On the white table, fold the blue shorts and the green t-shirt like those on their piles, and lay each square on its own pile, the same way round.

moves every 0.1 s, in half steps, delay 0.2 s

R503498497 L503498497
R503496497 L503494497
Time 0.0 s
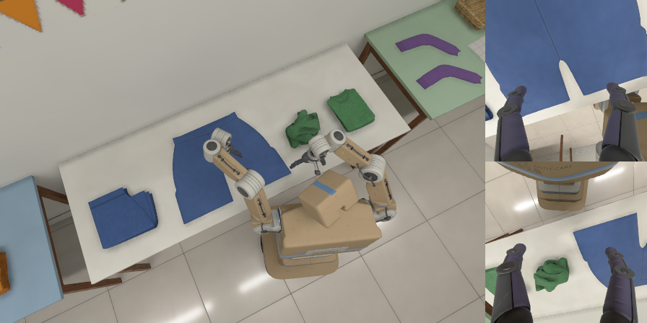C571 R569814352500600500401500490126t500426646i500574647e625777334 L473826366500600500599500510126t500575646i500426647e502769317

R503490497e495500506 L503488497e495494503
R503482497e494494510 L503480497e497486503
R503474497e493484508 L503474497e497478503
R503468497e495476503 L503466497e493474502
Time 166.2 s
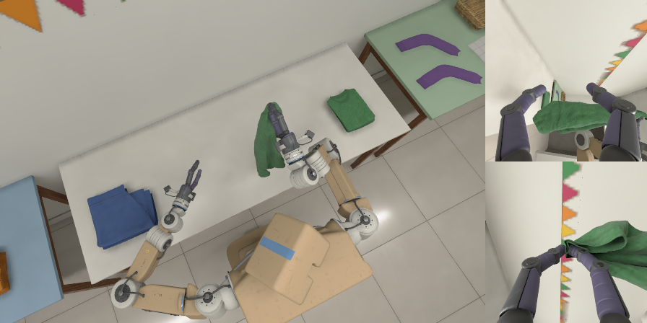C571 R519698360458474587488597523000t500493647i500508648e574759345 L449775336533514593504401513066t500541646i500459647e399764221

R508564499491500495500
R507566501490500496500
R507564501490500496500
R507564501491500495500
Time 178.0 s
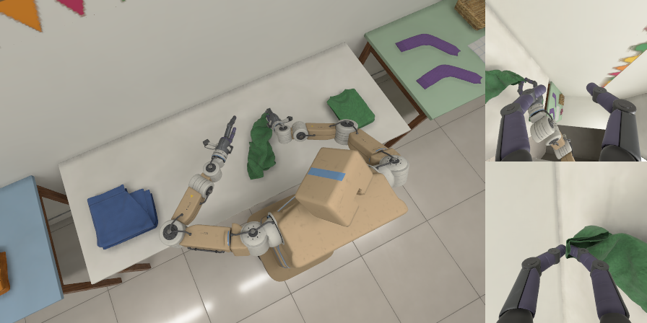C571 R526835430473558577519582446000t500493647i500508648e609791382 L485775385534514593505401513066t500541646i500459647e435764270

L515540483477480487500t500488498i500517497
L513538482477480487500t500495500i500505500
L513538482475480489500t500495500i500505500
L513540482474480487500t500495499i500507499
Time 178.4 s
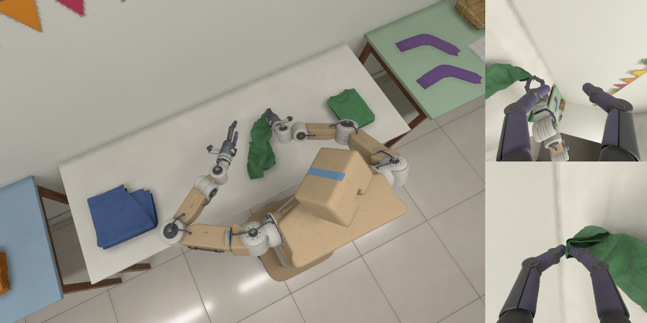C571 R526835430473557577519582446000t500493647i500508648e609791382 L487783382525524594495404526047t500533646i500469646e435764271

L515540483474482487500t500485496i500521494
L515538483475482489500t500500501i500499500
L515538483475480489500t500504501i500494502
L513540482475480489500t500508502
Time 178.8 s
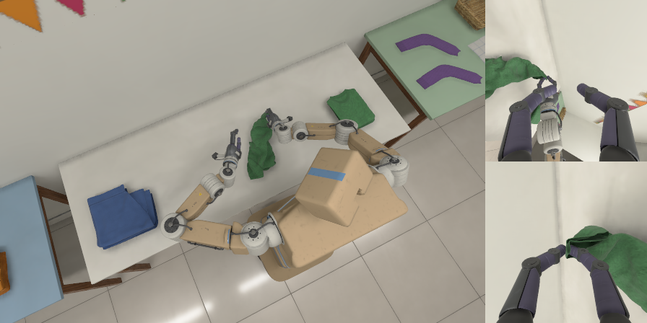C571 R526835430473558577519582446000t500493647i500508648e609791382 L489792378515539591481411542024t500522644i500482643e435764276

L512538484477480487500
L512538484477480487500
L513538485474480487500
L513538485474480487500
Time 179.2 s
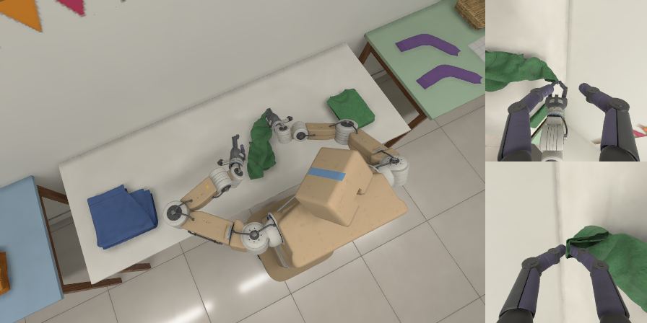C571 R526835430473558577519582446000t500493647i500508648e609791382 L491801375506553584466422552041t500529646i500472646e437760286

L510540485475480489500e529470558
L512538484475480489500
L513536485478476489500e533474559
L516534488482472487500e539474558
